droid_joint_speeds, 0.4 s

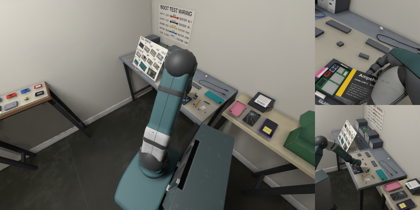R joints 85 29 116 -5 32, 144 -564 898, 33 -11 -94, -34 -94 -2, 41, tips 15 9 124, 16 85 126, 7 45 63. Torso joints 592. Base. Head -59 50. Camera -21 106 1540, 33 -55 -77, -86 -51 0

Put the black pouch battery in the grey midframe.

[0.00, 0.05, 0.01, -0.07, 0.04, 0.73, 0.000, 0.000, 0.000, 0.000, 0.000, 0.000, 0.000, 0.000, 0.000, 0.000, 0.000, 0.000, 0.000, 0.00, 0.00]
